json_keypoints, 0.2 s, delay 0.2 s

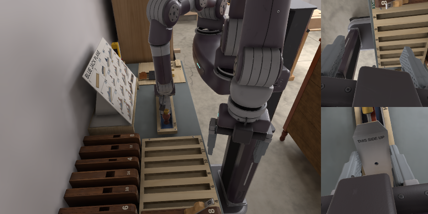R 277 -114 114, 0 -71 -70, -100 0 1, 49. L 132 444 322, 0 -1 -100, 96 -28 0, 94. Base. Camera 296 759 716, 1 -79 -62, -100 3 -5
{"right": {"points": [277.8, -28.3, 198.4, 312.0, -113.8, 114.0, 242.7, -114.0, 114.6]}, "left": {"points": [131.4, 445.3, 442.4, 186.4, 428.2, 322.7, 76.8, 459.8, 322.2]}, "base": [0.0, 0.0, 0.000]}

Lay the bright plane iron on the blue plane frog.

{"right": {"points": [277.8, -29.3, 195.0, 307.3, -114.3, 110.3, 248.0, -114.6, 110.7]}, "left": {"points": [130.9, 445.5, 442.3, 186.0, 428.4, 322.6, 76.4, 460.0, 322.0]}, "base": [-0.1, -0.1, 0.000]}
